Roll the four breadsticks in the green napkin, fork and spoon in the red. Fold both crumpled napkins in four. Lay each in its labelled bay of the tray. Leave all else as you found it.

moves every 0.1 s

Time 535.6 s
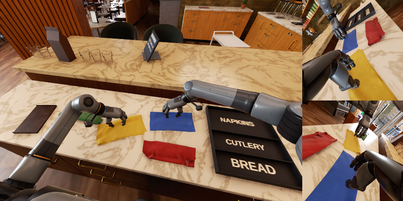C545 R531641361500600500400500504040t516519624i526575625m506575625r485575621e593559291 L453643343499600501405500468040t517481623i526425625m506425625r485425621e401607257 E512546

R504503502499495499500 L506502502499505501500
hold
hold
hold
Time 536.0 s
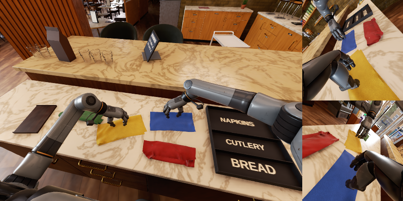C545 R532642361501600499400501501040t516519624i526575625m506575625r485575621e591561292 L454643344499600500404499471040t517481623i526425625m506425625r485425621e402607260 E512546

L501500500
hold
L501500500
L501500500
hold
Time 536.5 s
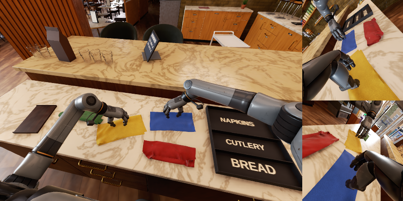C545 R532642361501600499400501501040t516519624i526575625m506575625r485575621e591561292 L455643344499600500404499470040t517481623i526425625m506425625r485425621e402607260 E512546

hold
R500502500 L500502500
R500505500 L500505500
R500508500 L500508500
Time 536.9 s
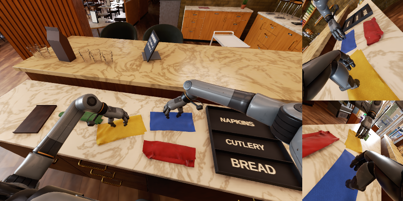C545 R532643361501600499400501501040t516519624i526575625m506575625r485575621e591561292 L455645344499600500404499470040t517481623i526425625m506425625r485425621e402607260 E512546

R500510500 L500510500
R499511500 L500511500
R499512500 L501512500
R499513499 L501513500
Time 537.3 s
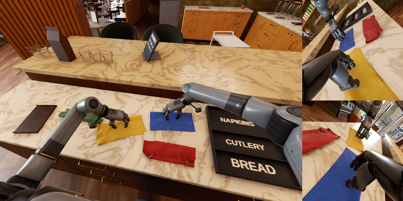C545 R531648361501600499400501501040t516519624i526575625m506575625r485575621e589564292 L455650344499600500404499470040t517481623i526425625m506425625r485425621e403608259 E512546

R500513500501500500500e496504501 L500513500
R500512500 L500512500
R499511500 L500511500
R500509500 L500508500
